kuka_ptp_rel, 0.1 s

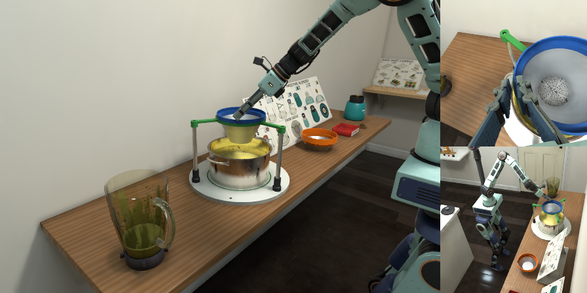R joints -63 39 -71 118 98 48 84, 604 147 284, 58 34 -74, 50 -86 0, 12. Torso joints 428. Base. Camera -20 932 564, 62 -69 -37, -74 -67 0

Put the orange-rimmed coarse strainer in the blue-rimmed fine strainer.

PTP_REL {A1 -1.56, A2 -1.08, A3 -2.07, A4 -0.28, A5 -2.44, A6 0.29, A7 2.01}
